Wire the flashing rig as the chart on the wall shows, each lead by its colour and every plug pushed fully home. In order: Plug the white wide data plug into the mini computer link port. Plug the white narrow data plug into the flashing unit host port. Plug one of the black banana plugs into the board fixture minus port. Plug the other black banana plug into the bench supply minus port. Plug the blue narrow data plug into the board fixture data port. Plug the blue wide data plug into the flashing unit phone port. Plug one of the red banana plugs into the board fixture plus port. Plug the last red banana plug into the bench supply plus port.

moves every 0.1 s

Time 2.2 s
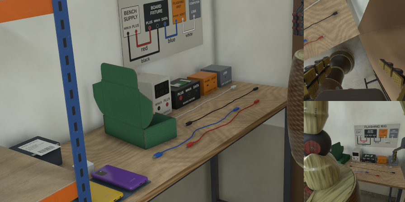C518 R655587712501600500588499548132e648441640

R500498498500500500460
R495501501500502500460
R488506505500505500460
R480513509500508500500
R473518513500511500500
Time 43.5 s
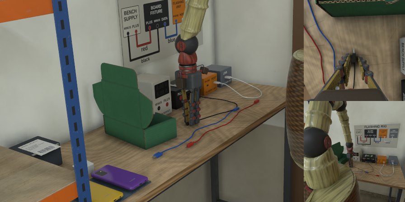C518 R527648655500600500433500574024e565483631

R501501499
R501501499
R501498500
hold
hold
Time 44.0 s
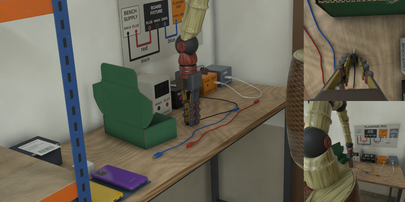C518 R527648654500600500433500574024e565483631

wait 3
R501498499500500500476
hold
R501498500
hold
hold
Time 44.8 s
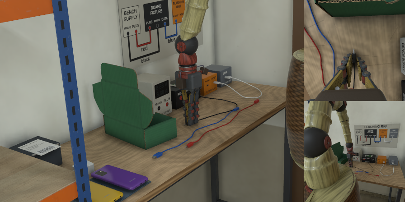C518 R527648655500600500433500574011e565483631

hold
hold
hold
hold
hold
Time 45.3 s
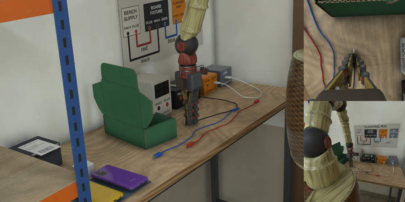C518 R527648655500600500433500574010e565483631

R501494499500505500500
R501490500500512500500
R500484500500518501500
R499482501500523500500
R495480504500527500500
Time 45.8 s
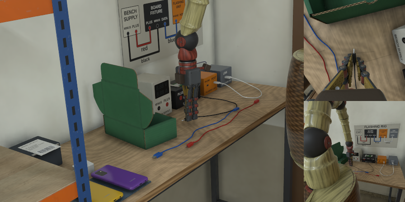C518 R526643655500600500453500588010e567479630

R490481507499530500500
R486485509499531500500
R483489510500531499500
R483493511500531499500
R481494512500530500500
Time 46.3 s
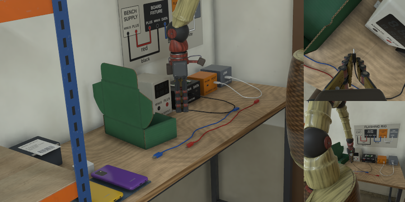C518 R519637660501600500506500600010e566478630

R482497511500530501500
R483499511501530501500
R485501510501527501500
R489503508500522500500
R492504506500517500500
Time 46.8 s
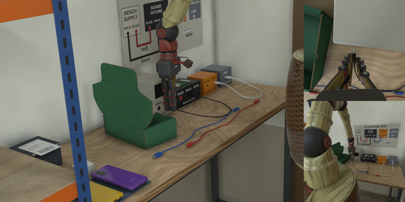C518 R510637666500600500552500585010e563483633

R495503504500512501500
hold
hold
hold
R501498500500500500500
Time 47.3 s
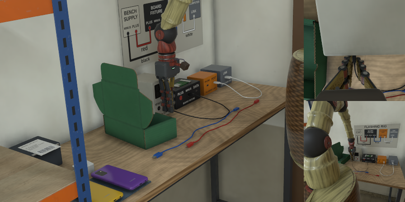C518 R509639667499600500561500579010e562484633

hold
R499498500500501500500
R498498500500502500500
R497497501
R497498502
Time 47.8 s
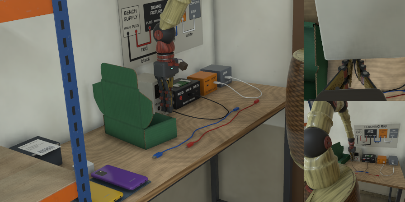C518 R508639667500600500562500578010e562485634

R497498503
R498498503
R498498503
R497498503
R497498503
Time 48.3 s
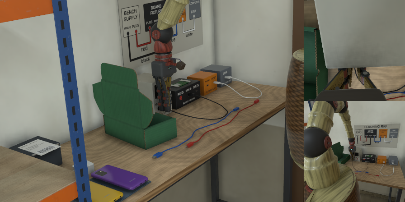C518 R506639669500600500562500578010e561486634

R497497503
R496497503
R495497504
R494497504
R495496504
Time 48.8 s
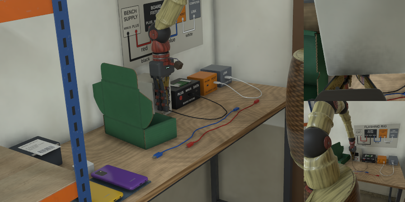C518 R504639670501600499563500578010e560488635

R494495505501500501500
R493495506
R491494507
R490494507
R492494507
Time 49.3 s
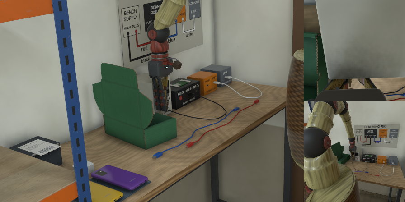C518 R503639671501600500562500578010e560489635

R502498499499500499500
hold
hold
hold
hold
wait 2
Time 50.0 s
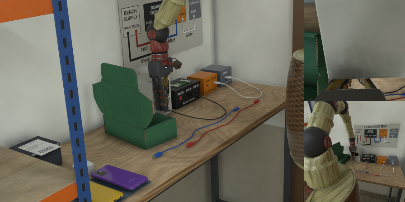C518 R503639671501600499562500578010e560488635

R502498499
hold
hold
R502498499500501499516
hold
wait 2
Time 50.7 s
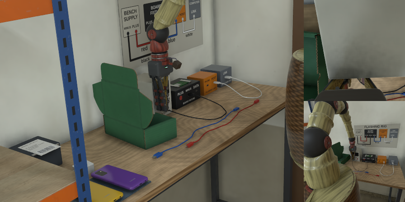C518 R503639671502600499563500578014e560488635

hold
hold
hold
hold
R505495498500502500500
R510489495500507500500
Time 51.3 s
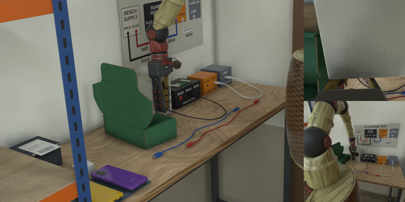C518 R504638671502600499563499577026e560488635

R520484495500514501500
R531484497500520501500
R542488501500525500500
R548493507500528499500
R551498510499529499500
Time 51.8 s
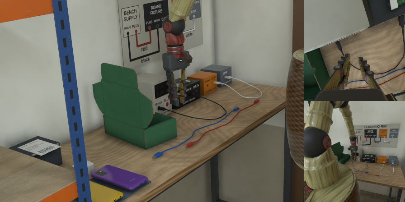C518 R520633670501600499587500549026e569477635

R552501513499530499500
R552502513500531499500
R552502513500530499500
R551502512500530500500
R551502513500530500500
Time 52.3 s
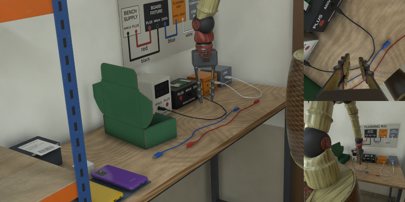C518 R546634676499600497600501497026e582472643

R551503513500530499500
R550505513500529499500
R546509511500527499500
R537512509501524499500
R526515505501519499500
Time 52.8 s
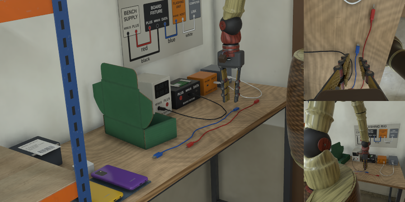C518 R570638681498600498586500449026e594472651

R513515503501513499500
R504511501500508499500
hold
R501500499
hold
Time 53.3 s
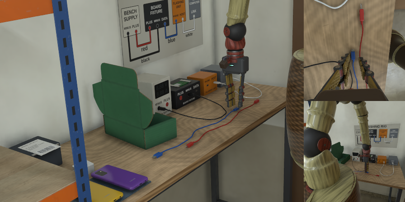C518 R573644682499600498578499438026e594476653

hold
R501499500
R500502501501500500500
R499504501
R499504500
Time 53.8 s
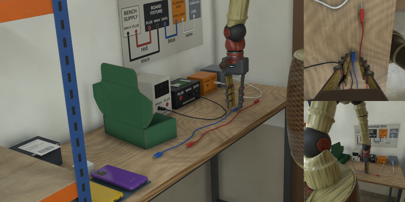C518 R573645682499600499578500438026e593477654

R500504500
R501504500
R501504500
R501503500
R501498500
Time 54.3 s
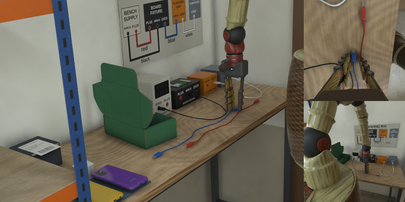C518 R573647682499600499578500438026e593479655

hold
hold
hold
hold
hold
R501499499500500500474
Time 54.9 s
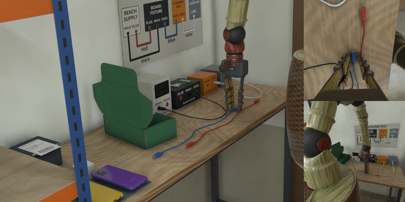C518 R573647682499600499578500438026e593479655

hold
hold
hold
hold
hold
